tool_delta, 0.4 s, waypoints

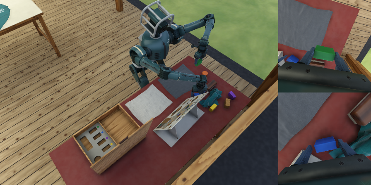R 456 1447 964, 1 100 0, 99 -1 11, 86. L 481 1311 1230, 1 100 0, 77 0 64, 63. Base. Camera 1485, -3 82 57, 100 3 0

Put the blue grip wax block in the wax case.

R500500502500500499500 L500500500500500500496 B500500500
